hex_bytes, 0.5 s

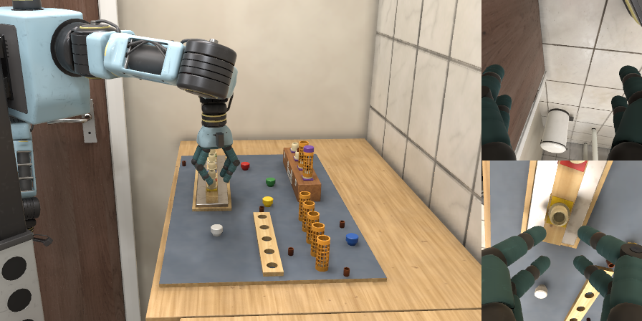R -61 474 1206, 1 100 0, 94 -1 33, 31, tips 19 -23 131, 19 24 131, -19 21 130, -19 -21 130. L -712 877 1455, -29 95 11, 7 14 -99, 112, tips 19 66 131, 19 -66 131, -19 -66 131, -19 66 131. Base. Camera 1463, 0 34 94, 100 0 0

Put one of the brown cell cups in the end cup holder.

36C90982F8766AEDE0B908008008008008008008008008008008008007FE8047FF800800800000800800800800800800800800800800800800800800800
